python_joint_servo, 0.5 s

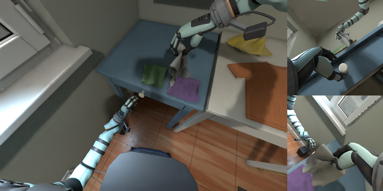R joints 109 65 -65 103 136 -71 -2, 541 -58 921, 1 7 -100, 13 99 7, 0, tips 12 37 102, 18 47 104, 4 48 103. L joints 3 12 -11 99 -35 54 17, 466 111 663, 80 -59 -13, -11 8 -99, 48, tips 12 -9 105, 18 -70 105, 3 -70 106. Torso joints 83. Base. Head 9 41. Camera 261 13 1148, 45 11 -89, 14 -99 -6
right.servo_j([1.901, 1.143, -1.137, 1.795, 2.376, -1.245, -0.037])
right.gripper.move(0.000)
right.move_thumb(0.012, 0.037, 0.102)
right.move_index(0.018, 0.047, 0.104)
right.move_middle(0.004, 0.048, 0.103)
left.servo_j([0.056, 0.201, -0.196, 1.721, -0.607, 0.946, 0.297])
left.gripper.move(0.048)
left.move_thumb(0.012, -0.009, 0.105)
left.move_index(0.018, -0.070, 0.105)
left.move_middle(0.003, -0.070, 0.106)
torso.move(0.083)
base.move(0.000, 0.000, 0.000)
head.move(0.151, 0.720)

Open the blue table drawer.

right.move_thumb(0.014, 0.048, 0.097)
right.move_index(0.017, 0.038, 0.101)
right.move_middle(0.004, 0.045, 0.102)
left.servo_j([0.153, 0.216, -0.261, 1.652, -0.490, 0.901, 0.202])
left.move_thumb(0.012, -0.008, 0.105)
left.move_index(0.018, -0.069, 0.105)
left.move_middle(0.003, -0.069, 0.106)
